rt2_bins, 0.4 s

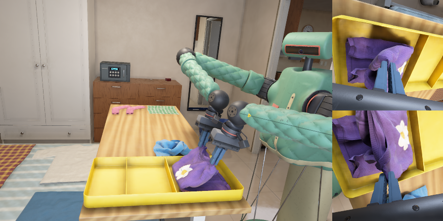R 596 132 136, 28 11 -95, 96 1 28, 5. L 592 279 137, 29 -10 -95, 96 0 29, 5. Base. Camera 915 1011 546, -16 -95 -28, -99 15 7

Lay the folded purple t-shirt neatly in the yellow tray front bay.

0 109 128 93 128 107 128 242 109 128 93 128 106 128 244 128 128 128
